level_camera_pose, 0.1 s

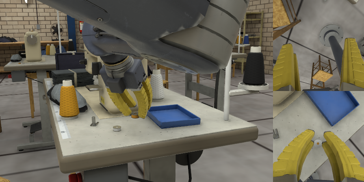R -1 201 726, 26 84 48, 88 0 -47, 21. L -406 -27 638, 0 100 0, 82 0 -57, 110. Camera 1094, 0 20 98, 100 2 0
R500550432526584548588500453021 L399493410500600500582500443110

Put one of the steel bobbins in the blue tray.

R509550441528581551588500452019
